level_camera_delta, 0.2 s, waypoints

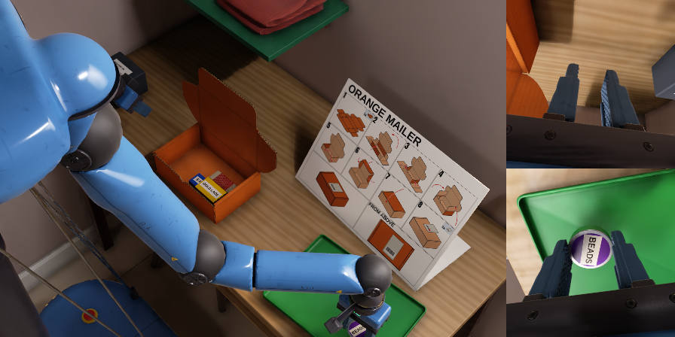R 220 1323 629, 1 100 0, -76 1 65, 45. L -287 1250 1205, 36 87 35, -69 0 72, 28. Base. Camera 1381, 0 78 63, 100 0 0

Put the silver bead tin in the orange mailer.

R462484548499492501490 L499500500500500500500 B500500500
